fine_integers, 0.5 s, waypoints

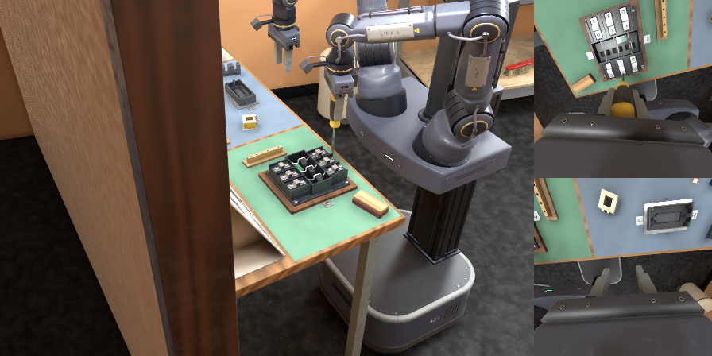R 340 -290 1028, 0 0 -100, 0 -100 0, 45. L 382 57 1068, 0 0 -100, -33 -94 0, 29. Base. Camera 1146 1092 1915, -36 -67 -64, -88 48 0
33950,-29027,102780,-31392,-66,21,4545,38250,5655,106819,-30931,5230,43,2891,0,0,0

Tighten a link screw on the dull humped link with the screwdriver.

33943,-29036,102775,-31389,-67,18,4545,38258,5459,106786,-29429,-10866,119,26,2,2,0
